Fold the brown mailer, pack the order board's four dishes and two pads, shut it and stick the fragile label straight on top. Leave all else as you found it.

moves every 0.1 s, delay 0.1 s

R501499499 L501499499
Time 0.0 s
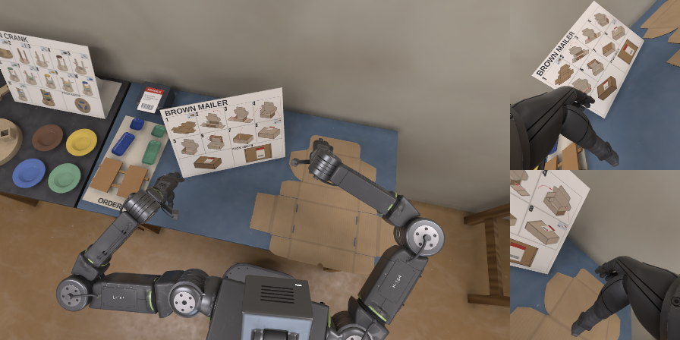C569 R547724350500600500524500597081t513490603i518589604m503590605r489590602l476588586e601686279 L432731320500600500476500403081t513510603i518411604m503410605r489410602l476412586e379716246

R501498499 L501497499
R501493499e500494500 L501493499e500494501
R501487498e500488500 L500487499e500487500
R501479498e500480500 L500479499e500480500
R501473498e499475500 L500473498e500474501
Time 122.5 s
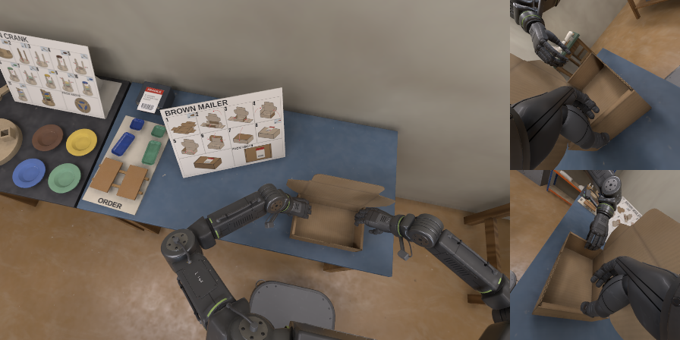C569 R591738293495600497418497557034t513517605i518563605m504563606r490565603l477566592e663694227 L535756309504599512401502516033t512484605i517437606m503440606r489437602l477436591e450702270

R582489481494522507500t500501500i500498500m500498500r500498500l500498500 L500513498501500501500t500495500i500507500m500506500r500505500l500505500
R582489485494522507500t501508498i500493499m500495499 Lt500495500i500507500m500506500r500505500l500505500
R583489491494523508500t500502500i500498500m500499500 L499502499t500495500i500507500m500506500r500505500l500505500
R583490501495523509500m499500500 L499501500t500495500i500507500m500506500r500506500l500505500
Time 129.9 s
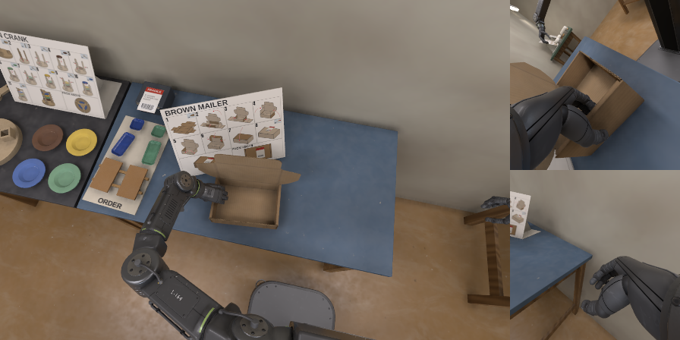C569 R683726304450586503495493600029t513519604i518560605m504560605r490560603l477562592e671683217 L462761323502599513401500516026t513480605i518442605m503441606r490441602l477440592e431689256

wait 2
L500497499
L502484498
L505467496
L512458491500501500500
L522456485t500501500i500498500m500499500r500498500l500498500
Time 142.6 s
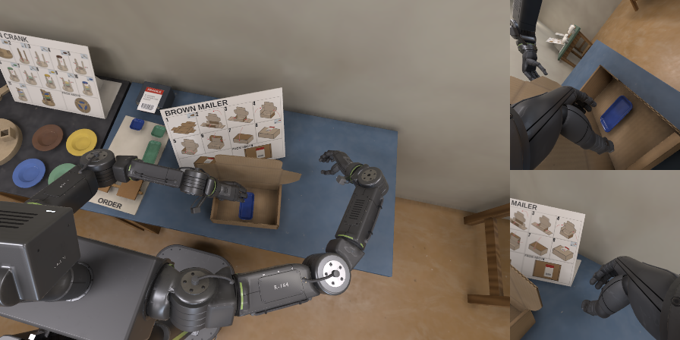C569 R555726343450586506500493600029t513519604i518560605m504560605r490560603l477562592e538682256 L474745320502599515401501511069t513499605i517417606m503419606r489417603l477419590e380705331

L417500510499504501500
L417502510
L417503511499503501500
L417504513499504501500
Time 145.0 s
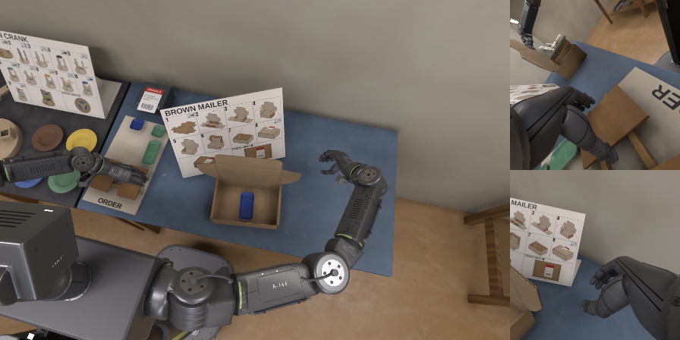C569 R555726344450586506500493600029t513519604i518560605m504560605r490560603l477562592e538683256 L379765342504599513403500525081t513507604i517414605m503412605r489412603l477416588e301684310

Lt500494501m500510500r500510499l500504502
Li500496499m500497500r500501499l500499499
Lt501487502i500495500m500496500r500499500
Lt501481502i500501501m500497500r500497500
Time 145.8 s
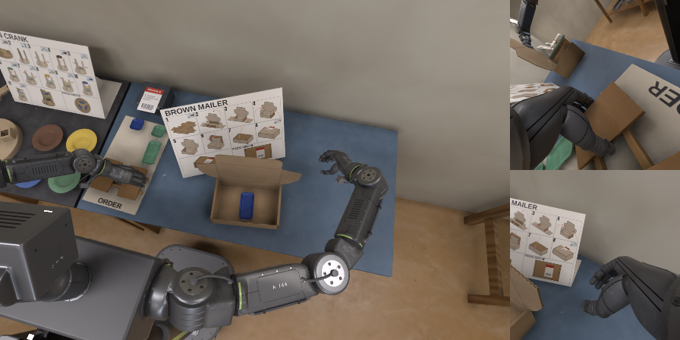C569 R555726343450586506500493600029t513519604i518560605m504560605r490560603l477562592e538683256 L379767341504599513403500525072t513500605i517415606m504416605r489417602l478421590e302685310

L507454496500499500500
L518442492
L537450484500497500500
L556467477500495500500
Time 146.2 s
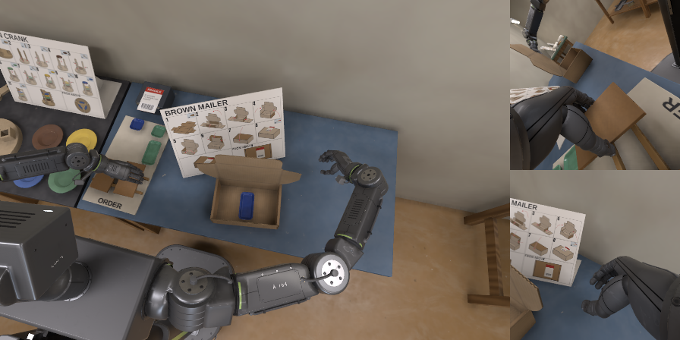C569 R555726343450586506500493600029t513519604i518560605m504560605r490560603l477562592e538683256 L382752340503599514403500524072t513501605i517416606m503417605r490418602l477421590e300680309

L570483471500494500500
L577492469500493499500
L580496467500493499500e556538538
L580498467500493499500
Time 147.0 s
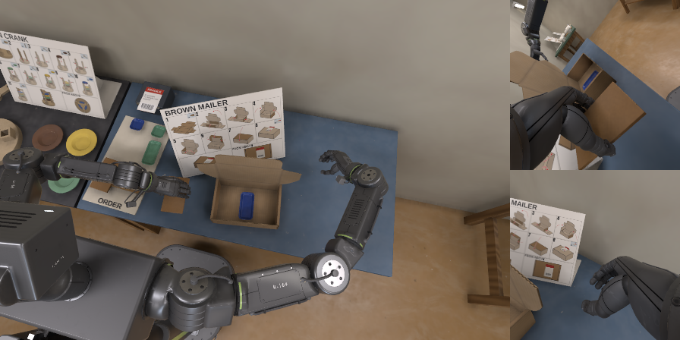C569 R555726343450586506500493600029t513519604i518560605m504560605r490560603l477562592e538683256 L431747323500599513401499511072t513501605i518416606m503417605r489418602l477420590e330699328

L585499493501499499500
L585499497
L585499498t499488501m500503501e586501499
L585500498
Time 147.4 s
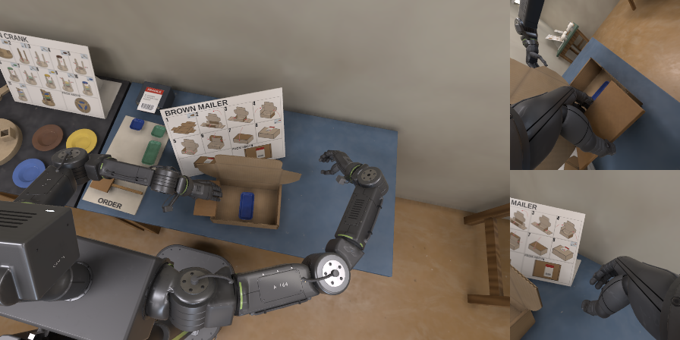C569 R555726343450586506500493600029t513519604i518560605m504560605r490560603l477562592e538683256 L459746321500599513400499509071t514500605i518416606m503417605r489418602l477420590e359706332

L584503495e583490488
L579506493e578484485
L556505494e556486487
L531503496e531491492
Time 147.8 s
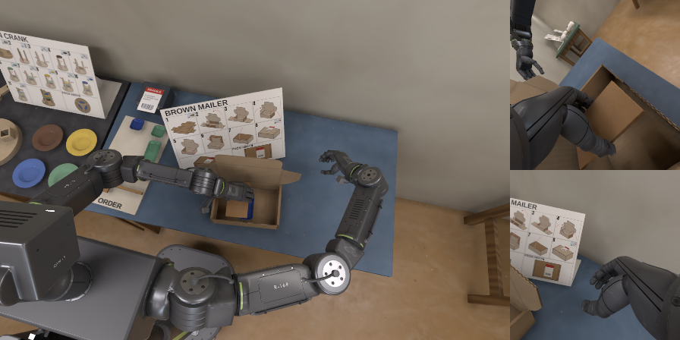C569 R555726343450586506500493600029t513519604i518560605m504560605r490560603l477562592e538682256 L486748320500599513400499509071t514501605i518416606m503417606r489418602l477420590e386704330

hold
L501500500
hold
hold
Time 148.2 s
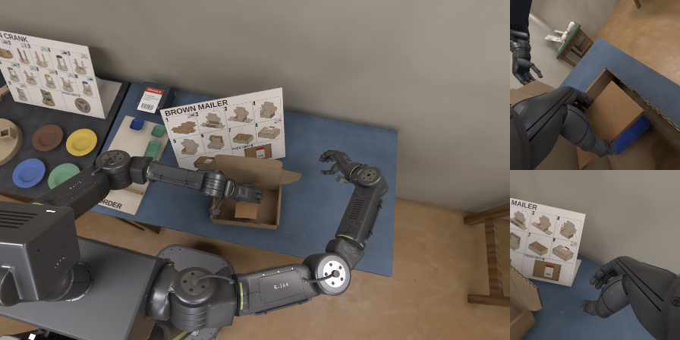C569 R555726343450586506500493600029t513519604i518560605m504560605r490560603l477562592e538682256 L491748320501599514400500509071t514501605i518416606m503417606r489418602l477420590e393702328

L499519500
L499537499
L499548499
L498547499t498487501
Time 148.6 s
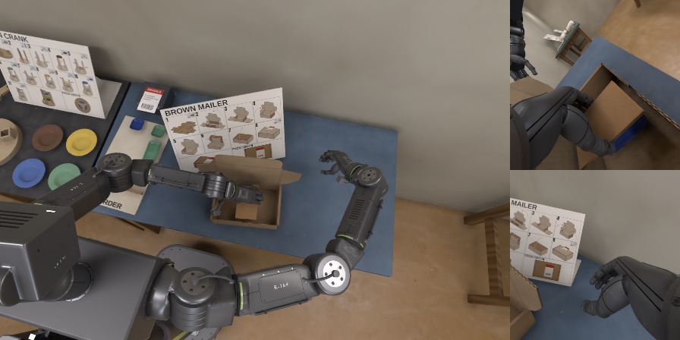C569 R555726343450586506500493600029t513519604i518560605m504560605r490560603l477562592e538683256 L491755320501599514400500509071t514501605i518416606m503417606r489418602l477420590e393704327

L498538499
L498526499t499491501i500504501m500502500l500499500
L499514499t500497500i500501500m500501500r500501500
L499506499t501500500i500499500m500499500r500499500
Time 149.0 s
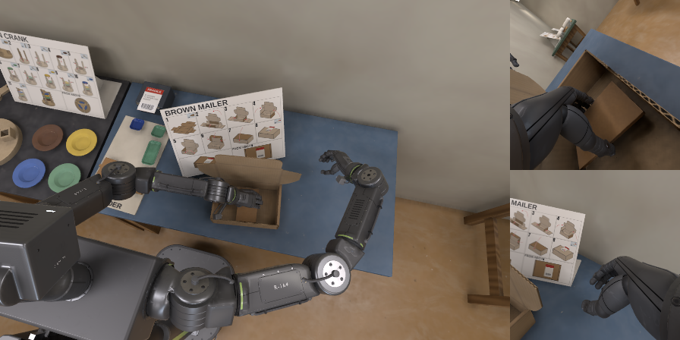C569 R555726343450586506500493600029t513519604i518560605m504560605r490560603l477562592e538683256 L491767320501599514400500509072t513501605i518416606m503417606r489418602l477419590e394709322

Lt501501500i500499500
Lt501501500i500498500m500498500r500498500l500498499
Lt500502500i500498499m500497500r500497500
Lt500507499i500498499m500496500r500494500l500495497
Li500497499m500496500l500494497
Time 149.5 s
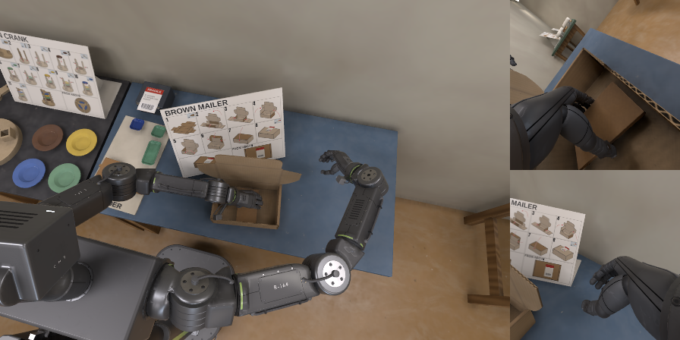C569 R555726343450586506500493600029t513519604i518560605m504560605r490560603l477562592e538683256 L491768320501599514400500509077t514504605i518414605m503415606r489415602l477418589e394710321

Li500495499
Li500496499
Lt499501500
hold
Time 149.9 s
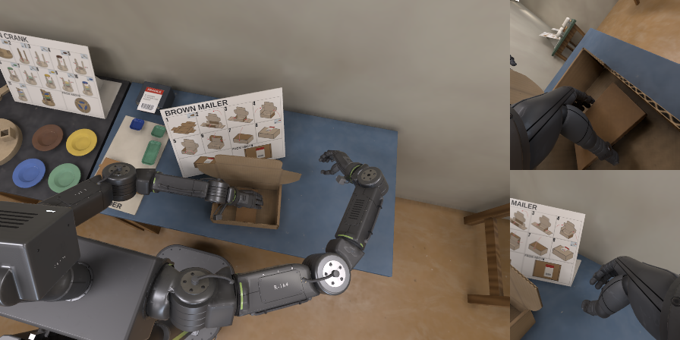C569 R555726343450586506500493600029t513519604i518560605m504560605r490560603l477562592e538683256 L491768320501599514400500509081t513510603i518411604m503411606r489410602l477412586e394710321

L498495499
L493472499m500499499
L486447498e486481522
L472433499e474476530
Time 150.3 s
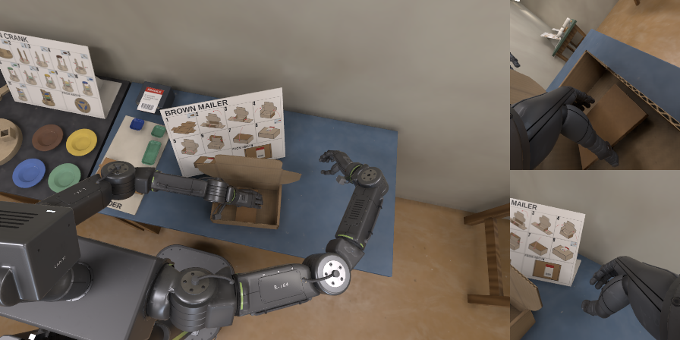C569 R555726343450586506500493600029t513519604i518560605m504560605r490560603l477562592e538683256 L490764320501599514400500509081t513511603i518411604m503411605r489410602l477412586e393709322

L457434501500501500500t500496501i500505501m500503500r500504500l500502501e462476532
L439454504t500495501i500508501m500506500r500506500l500504502e445484529
L425475507499502500500t500493501
L415492509499503501500m500505500r500504500
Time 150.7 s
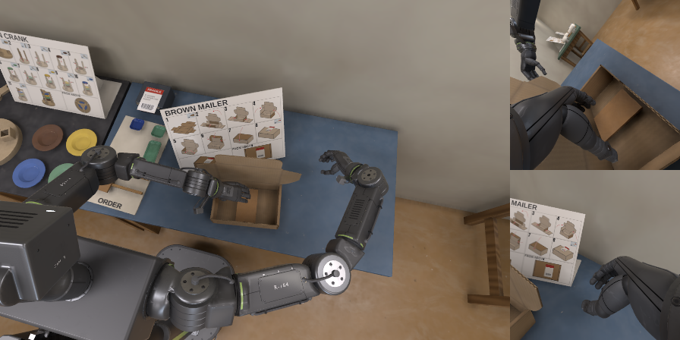C569 R555726343450586506500493600029t513519604i518560605m504560605r490560603l477562592e538682256 L476745320502599514400501510078t513506604i517417605m503414605r489415602l477415587e382702332

L411499510499503501500t500494501i500502501m500501501l500502501
L410502511499503501500t500499500i500499500m500502500
L410502513499503501500t500501500
L412503518500503501500i500499500l500501501e412475488
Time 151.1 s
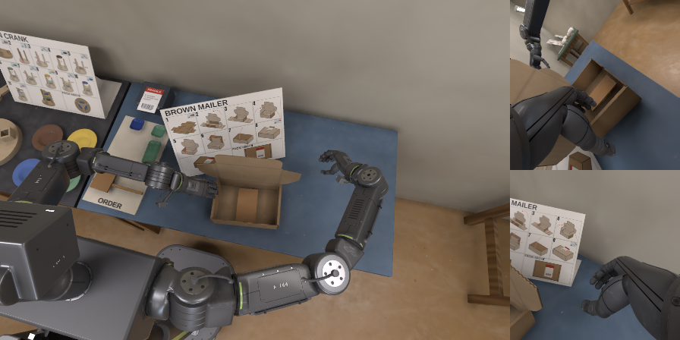C569 R555726343450586506500493600029t513519604i518560605m504560605r490560603l477562592e538683256 L448745324503599514401501513071t513501605i518419606m503417605r489418602l477417588e354701335

L413503523e417467483
L414502528499502501500e422463477
L416502533499502501500
L422503541499503501500
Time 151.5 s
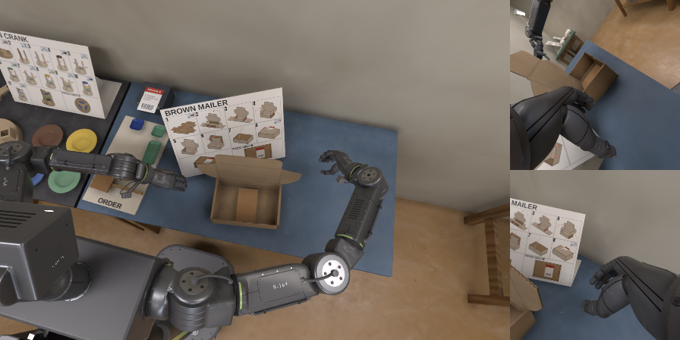C569 R555726343450586506500493600029t513519604i518560605m504560605r490560603l477562592e538683256 L421746331503599514401501516073t513503605i518418606m503418605r489418602l477418589e326692330

L430504550
L446507564500502500500
L462509575500502500500
L475511583500502500500
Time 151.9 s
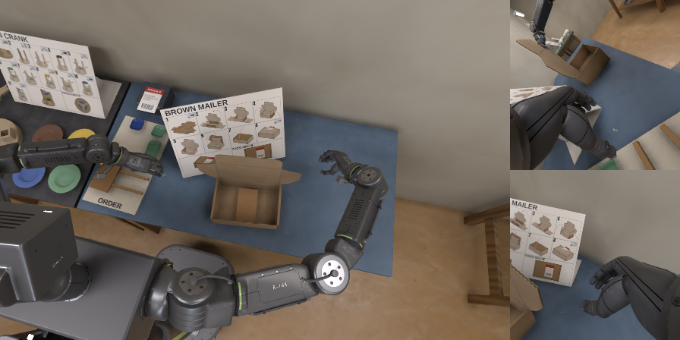C569 R555726343450586506500493600029t513519604i518560605m504560605r490560603l477562592e538683256 L399748348503599513402500519073t513503605i518418606m503418605r489418602l477418589e311683322

L483511581500503500500
L489507559501502500500
hold
hold
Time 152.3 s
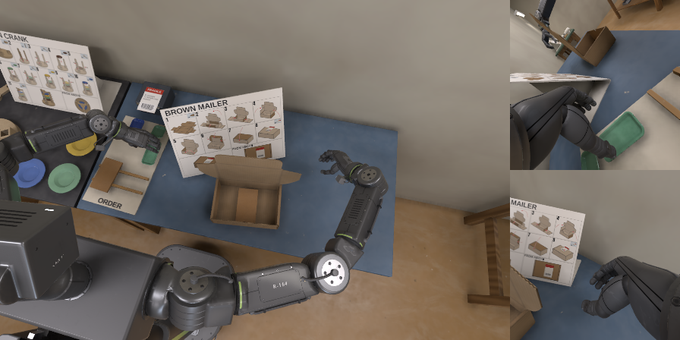C569 R555726344450586506500493600029t513519604i518560605m504560605r490560603l477562592e538683256 L394751371503599512402501522073t513503605i518418606m503418605r489418602l477418589e317685326

hold
hold
L499500500
hold
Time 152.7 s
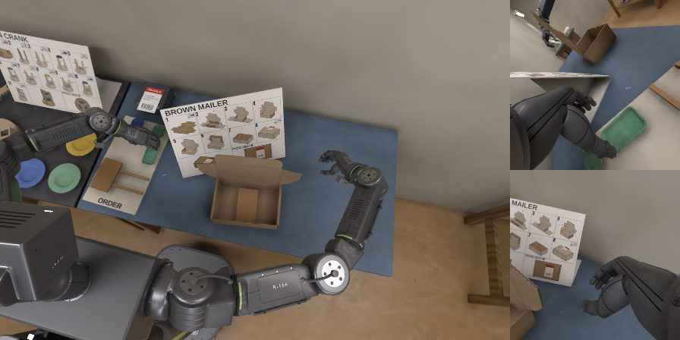C569 R555726343450586506500493600029t513519604i518560605m504560605r490560603l477562592e538683256 L394751373503599513402500522073t513503605i518418606m503418605r489418602l477418589e318685327

L499514500500499500500
L497538501500498500500e511516501
L497552501500498500500e515522501
L497548501
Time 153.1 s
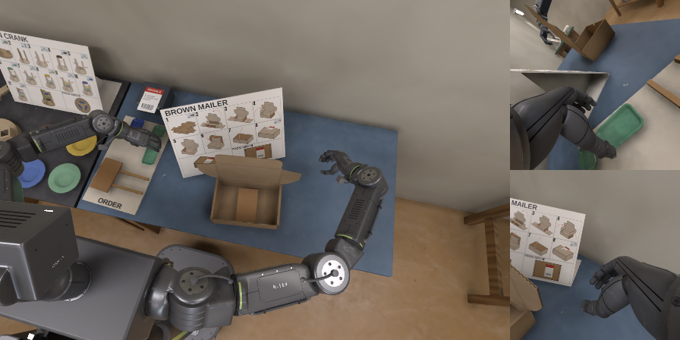C569 R555726343450586506500493600029t513519604i518560605m504560605r490560603l477562592e538683256 L393758373503599513402500521073t513503605i518418606m503418605r489418602l477418589e319687327

L498533500t500495500i500504500m500506500r500506500l500504502
L499517499t500489500i500510500m500512500r500512500l500510503
Lt500489500i500510500m500512501r500513500l500511503
Lt500491499i500509499m500505500r500505500l500508501
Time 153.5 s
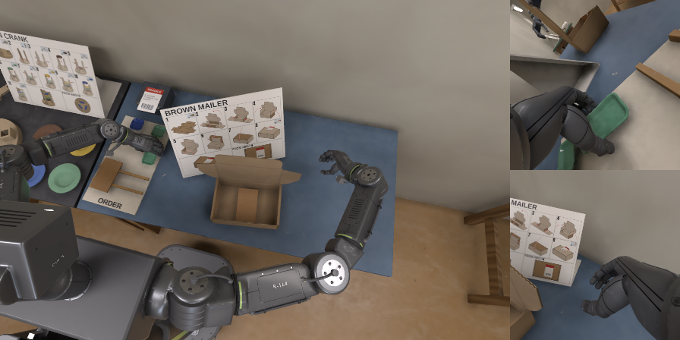C569 R555726343450586506500493600029t513519604i518560605m504560605r490560603l477562592e538683256 L393768374503599513402500520058t513496605i517425606m503426605r489426602l477425591e323693327

Lt500497500i500498500m500504500r500503500
Lt500499500i500499500m500501500r500503500
Lt500496500i500502500m500502499r500501500
Lt500492500i500504500m500502500r500501500
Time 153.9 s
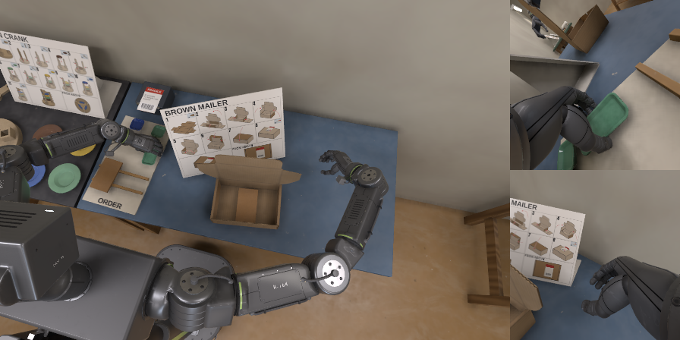C569 R555726343450586506500493600029t513519604i518560605m504560605r490560603l477562592e538683256 L393769374503599513402500520053t513493605i517425606m503430606r489430602l477430592e323693327

L499494499i500504500
L499483499t500491500i500506500m500504500l500502500
L500467493m500506499l500503500
L502450483500499500500t499492499i500504500m500507499r501502500l500503500
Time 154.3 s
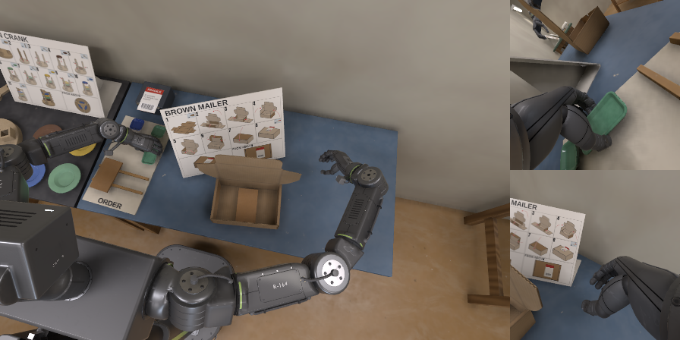C569 R555726344450586506500493600029t513519604i518560605m504560605r490560603l477562592e538683256 L393766373503599514402500520048t513490605i517429605m503430606r489429602l477431592e322692327

L506447465500498500500m500507499l500502500
L509457445500497500500e472474487
L513471430i500502500r500502500e476481486
L518480422499497499500
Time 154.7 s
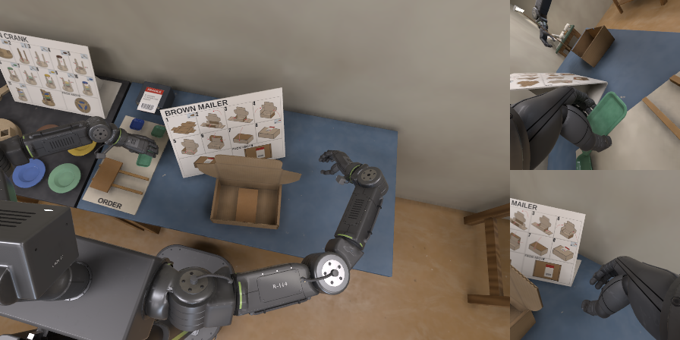C569 R555726343450586506500493600029t513519604i518560605m504560605r490560603l477562592e538682256 L395751362502599515402499517047t513490604i517430605m503431606r490430602l477434592e314684324

L529487424499497499500
L544491432499496499500
L558494443499497499500
L568496452499497499500
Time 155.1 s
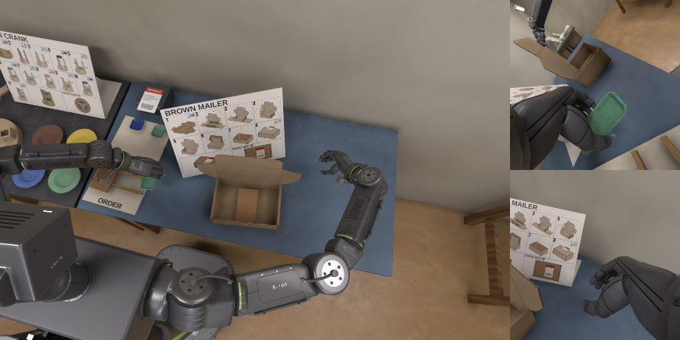C569 R555726343450586506500493600029t513519604i518560605m504560605r490560603l477562592e538683256 L406747339501599514401499514047t513490604i517430605m503431606r489430602l477434592e311683322

L573498459500497499500
L576498464500496499500
L578498470e578532520
L580498477e583525516
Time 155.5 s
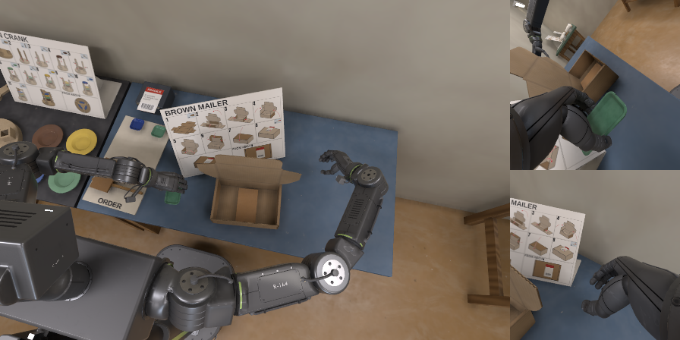C569 R555726344450586506500493600029t513519604i518560605m504560605r490560603l477562592e538682256 L429747326500599514401499510047t513490604i517430605m503431606r489430602l477434592e329694330

L582498485e585518511
L582498490e585512505
L583498493e584507499
L583498494e583502493
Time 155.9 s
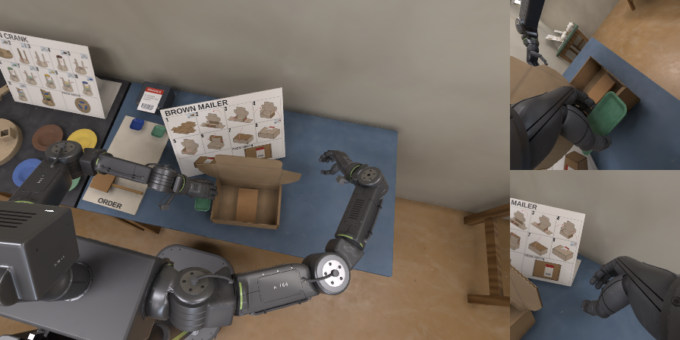C569 R555726343450586506500493600029t513519604i518560605m504560605r490560603l477562592e538682256 L456747322500599513400499509047t513490604i517430605m503431606r489430602l477434592e356701335

L583501494e582499487
L582504493e580498479
L567506493e565497478
L542503495
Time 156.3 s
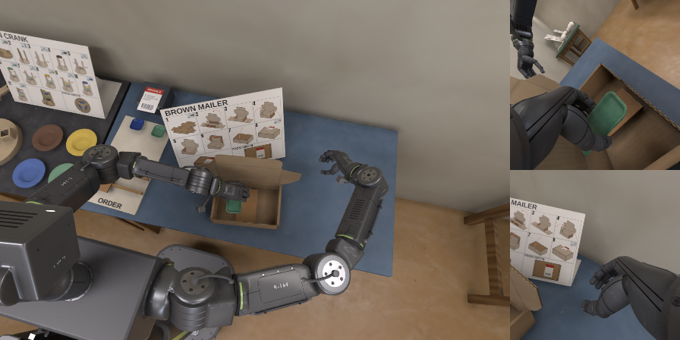C569 R555726343450586506500493600029t513519604i518560605m504560605r490560603l477562592e538683256 L483748320500599513400499509047t513490604i517430605m503431606r489430602l477434592e383701332

hold
hold
L499500500
hold
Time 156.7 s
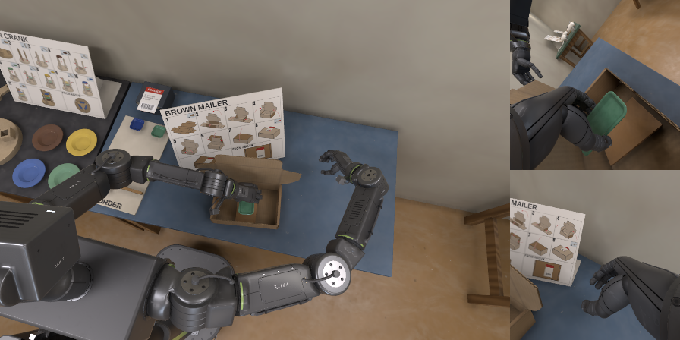C569 R555726343450586506500493600029t513519604i518560605m504560605r490560603l477562592e538682256 L491748320501599514400499509047t513490604i517430605m503431606r489430602l477434592e393701328

hold
hold
L499524499
L498546500
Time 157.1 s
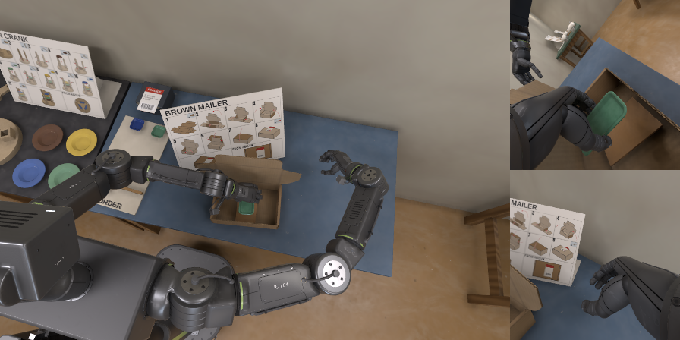C569 R555726343450586506500493600029t513519604i518560605m504560605r490560603l477562592e538682256 L491749320501599514400500509047t513490604i517430605m503431606r489430602l477434592e393701328

L498551499
L498541499t498493499i500501500m501504499
L499524499t499498500m500501500r500501500
Lt500501500i500499500m500499500r500499500l500499500
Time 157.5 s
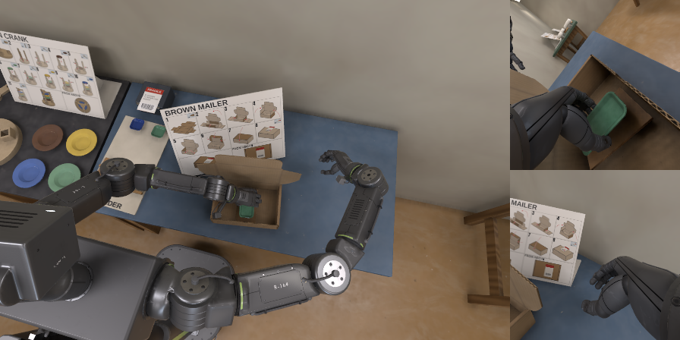C569 R555726343450586506500493600029t513519604i518560605m504560605r490560603l477562592e538682256 L491763320501599513400500509048t513491604i517430605m503431606r489430602l477434592e394707324

Li500498500m500499500r500498500l500498500
Lt501502500i500497500m500498500r500498500l500497500
Lt501502500i500496500m500497500r500497500l500497500
Lt500506500i500492500m500494500r500494500l500494500
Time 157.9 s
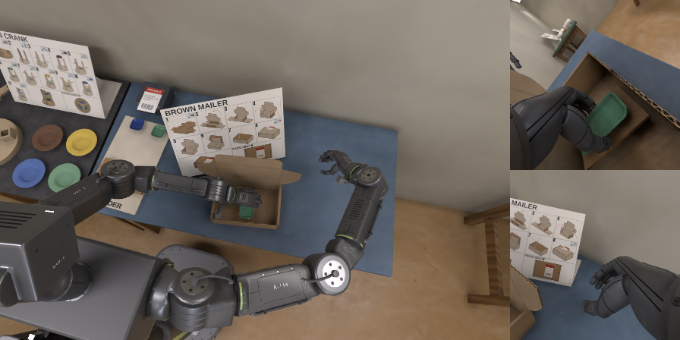C569 R555726343450586506500493600029t513519604i518560605m504560605r490560603l477562592e538682256 L491765320501599514400500509051t513492604i517430605m503429606r489428602l477431592e394708323

Lt500508500i501490500m500494500r500494500l500491499
Lt500508500i501489500
Lt500504500i501495500l500496499
L497495499t500501500i500501500l500498499
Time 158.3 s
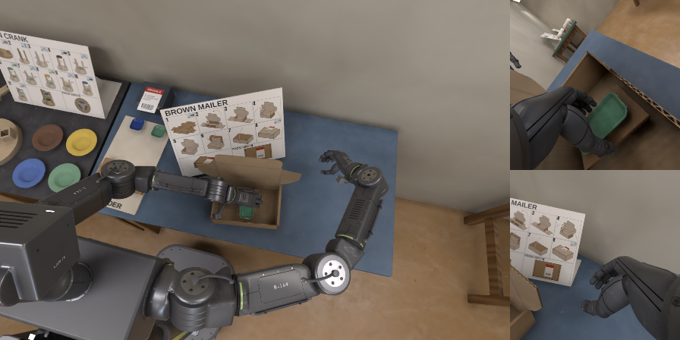C569 R555726343450586506500493600029t513519604i518560605m504560605r490560603l477562592e538683256 L491765320501599514400500509067t513500604i518418605m503423606r489422602l477422591e394708323

L492472498t500499500i500504500
L484448498t500498500e485481522
L467439500i500502500
L450444503499501500500t500503500i500497500m500496500r500496500l500495498
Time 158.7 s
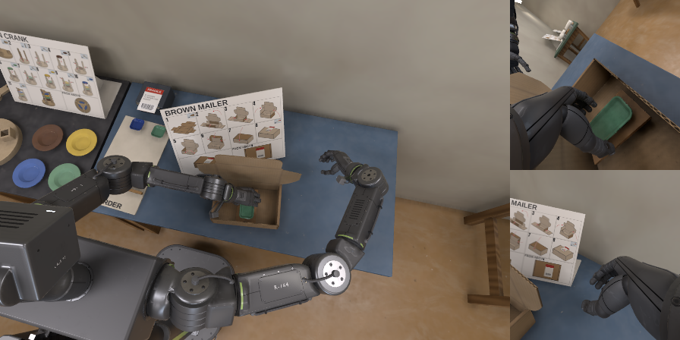C569 R555726343450586506500493600029t513519604i518560605m504560605r490560603l477562592e538682256 L488756319501599514400500509065t513500604i518422605m503422606r489422602l477423591e392706326

L433463506498503500500t500509500i500492500m500491500r500491500l500492496
L422481508498504501500t500511499i500492500m500489500r500491500
L415494509498504501500i500493499r500494500l500494497
L413500510497504502500m500496499r500496500l499494497e416489507
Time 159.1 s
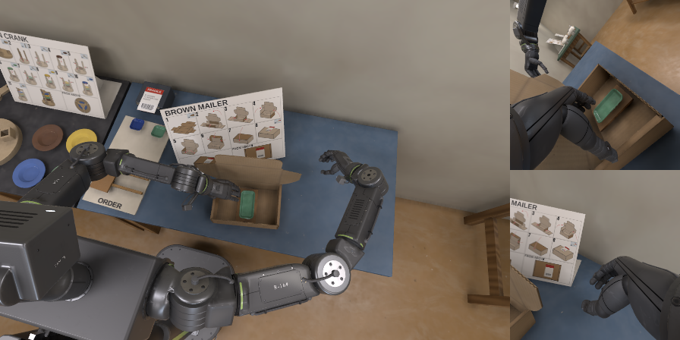C569 R555726343450586506500493600029t513519604i518560605m504560605r490560603l477562592e538683256 L468744321502599513401501512081t513509604i518414605m503413606r489413602l478418589e374701334

L412503511497504502500e415484501
L412504512497504502500
L412504515497504502500
L413503518497505501500
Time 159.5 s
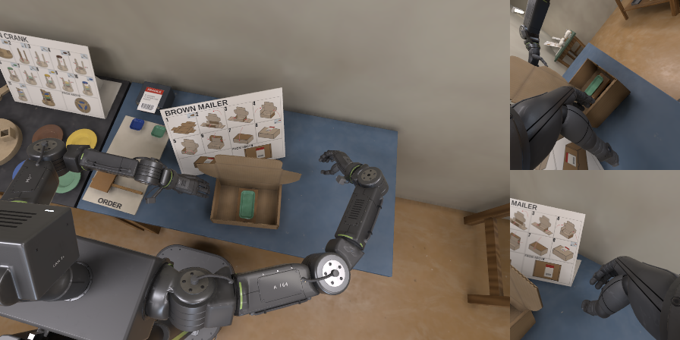C569 R555726343450586506500493600029t513519604i518560605m504560605r490560603l477562592e538682256 L440745325502599510401500516081t513511603i518411604m503410605r489410602l477413586e346698335

L414503521497505501500
L414503523497504501500
L415503524497504501500
L415503524497504501500
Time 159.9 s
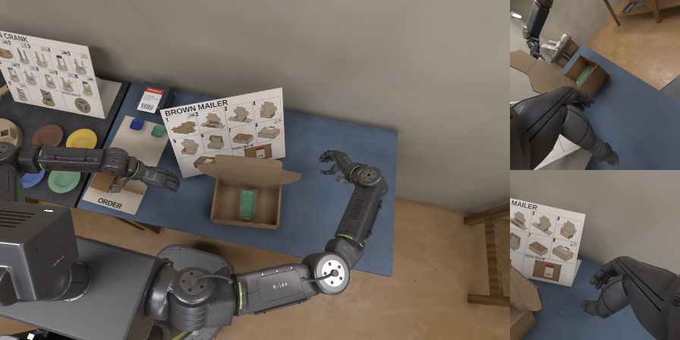C569 R555726343450586506500493600029t513519604i518560605m504560605r490560603l477562592e538683256 L413747331502600507402500522081t513511603i518411604m503410605r489410602l476412586e320689327

L415504524498504501500
L414504524498504501500
L414504524498504501500
L414503525498504501500
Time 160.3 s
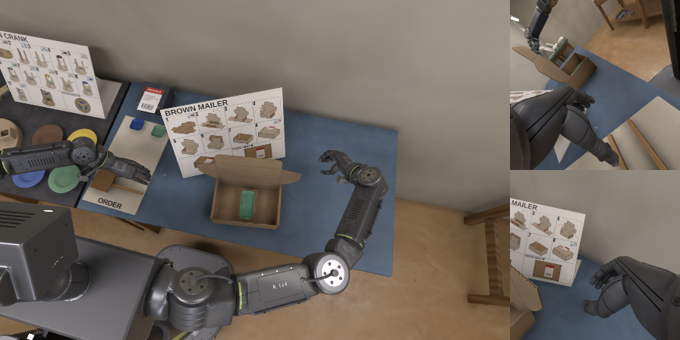C569 R555726343450586506500493600029t513519604i518560605m504560605r490560603l477562592e538683256 L385748339501600505403500526081t513511603i518411604m503410605r489410602l476412586e303680314

L415503524497504501500
L419503523
L441502516498502500500
L466501509
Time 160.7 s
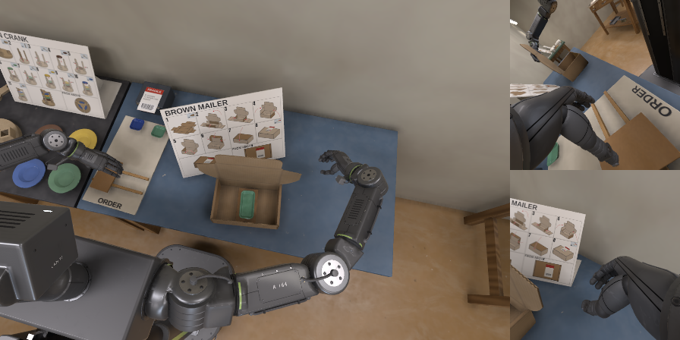C569 R555726343450586506500493600029t513519604i518560605m504560605r490560603l477562592e538683256 L359749346501600502405500530081t513511603i518411604m503410605r489410602l476412586e296674304

hold
hold
hold
hold
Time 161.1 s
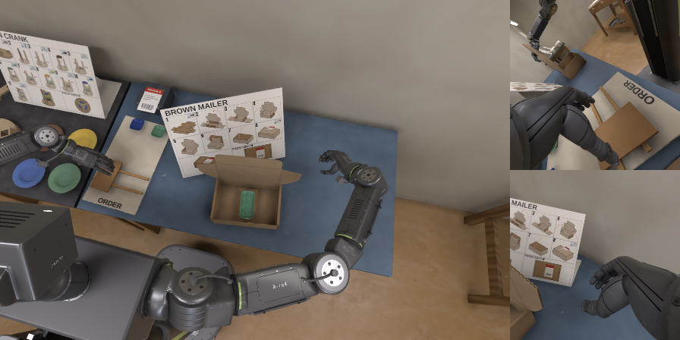C569 R555726343450586506500493600029t513519604i518560605m504560605r490560603l477562592e538683256 L354749348501600501405501531081t513511603i518411604m503410605r489410602l476412586e294673302

hold
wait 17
L499504499501500500500
L498525501506500498500
L497547501510500497500
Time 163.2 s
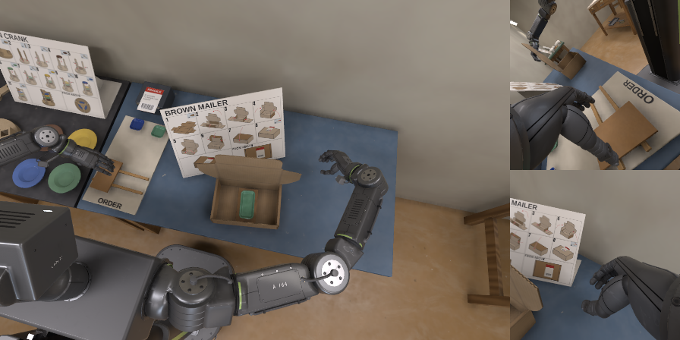C569 R555726343450586506500493600029t513519604i518560605m504560605r490560603l477562592e538683256 L353750348501600502405500531081t513511603i518411604m503410605r489410602l476412586e294673302

L497552501510500497500e507515508
L497542500t500493501i500506501m500504500r500503500l500502501
L498524500t500491501i500511501m500509500r500508500l500506503
L499511499t500492501i500507501m500513500r500512500l500508504
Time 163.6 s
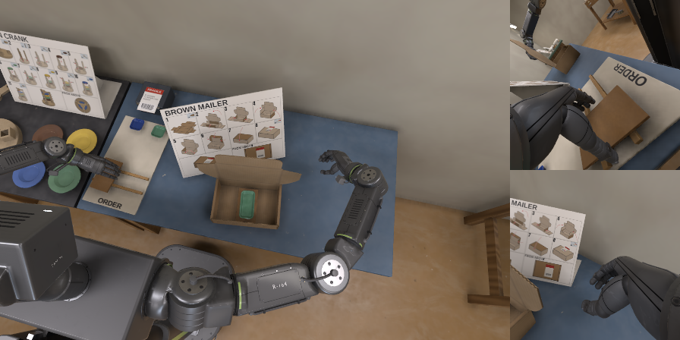C569 R555726343450586506500493600029t513519604i518560605m504560605r490560603l477562592e538683256 L353765349504599511405500531081t513507604i518415605m503413605r489412602l477414587e296677304

Lt500494500i500505500m500506500r500510500
Lt500498500i500501500m500501500r500505500l500505502
Lt500491501i500503500r501500500
Lt500486502i500506501m500502501r501501500
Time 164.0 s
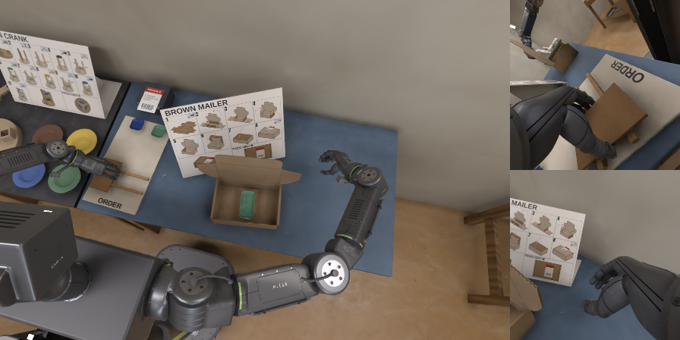C569 R555726343450586506500493600029t513519604i518560605m504560605r490560603l477562592e538682256 L353767349504599512405500531072t513504604i518419605m503419605r489419602l476423591e297678305

Lt500482501i500508501m500504500
L500498499t500483501r500502500
L500489499i499509501m500505500l500501501
L501475499
L507455497500499500500r500503501
L517442492i500509501
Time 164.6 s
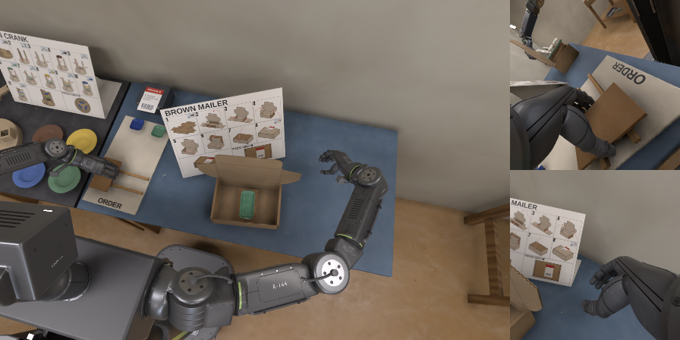C569 R555726344450586506500493600029t513519604i518560605m504560605r490560603l477562592e538683256 L353764349504599512405500530070t513502604i518419605m503419605r489419602l476423591e296677304

L538449485500497500500
L557466478500496500500
L571483473500494500500m501505500r500502500
L578492471500494499500
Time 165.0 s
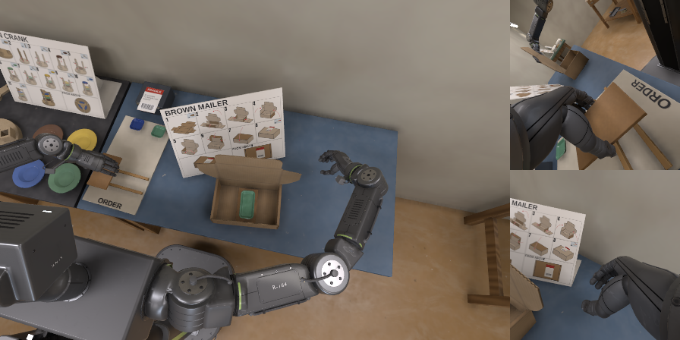C569 R555726343450586506500493600029t513519604i518560605m504560605r490560603l477562592e538683256 L363748345503599512404499528070t513502604i518419605m503419605r489419602l476424591e294672301

L580497469499494499500e525521535
L581498469500494498500e534524541
L581498469500494498500
L581498469500494499500
